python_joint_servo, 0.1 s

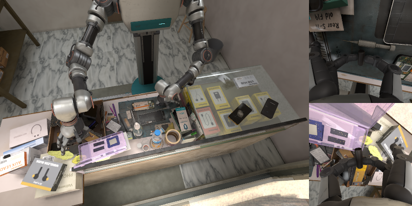R joints 64 32 -41 62 40 -95 72, 760 -484 255, 25 -17 -95, 47 -84 27, 7, tips 0 -16 128, 23 77 145, 0 9 129, -23 77 145. L joints 51 9 -72 70 -134 93 -33, 516 29 4, 0 15 -99, 2 -99 -15, 10, tips 0 16 127, 23 -95 135, 0 -12 132, -23 -95 135. Torso joints 748. Base. Camera 1035 -167 1004, -48 11 -87, 20 98 1
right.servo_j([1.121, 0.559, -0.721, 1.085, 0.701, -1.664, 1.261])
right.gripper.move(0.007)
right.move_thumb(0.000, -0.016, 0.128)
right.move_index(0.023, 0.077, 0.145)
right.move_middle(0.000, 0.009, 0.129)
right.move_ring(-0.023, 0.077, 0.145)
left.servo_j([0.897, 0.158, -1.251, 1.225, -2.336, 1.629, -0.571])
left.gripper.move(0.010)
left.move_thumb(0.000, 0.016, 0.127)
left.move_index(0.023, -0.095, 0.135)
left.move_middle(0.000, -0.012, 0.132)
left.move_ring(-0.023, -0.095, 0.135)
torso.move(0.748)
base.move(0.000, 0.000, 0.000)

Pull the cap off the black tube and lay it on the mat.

right.servo_j([1.171, 0.500, -0.829, 0.921, 0.655, -1.644, 1.162])
right.gripper.move(0.000)
right.move_thumb(0.000, -0.002, 0.121)
right.move_index(0.023, 0.078, 0.145)
right.move_middle(0.000, -0.013, 0.114)
right.move_ring(-0.023, 0.078, 0.145)
left.servo_j([0.896, 0.157, -1.252, 1.223, -2.337, 1.628, -0.572])
left.gripper.move(0.014)
left.move_thumb(0.000, 0.019, 0.127)
left.move_index(0.023, -0.093, 0.137)
left.move_middle(0.000, -0.013, 0.131)
left.move_ring(-0.023, -0.093, 0.137)
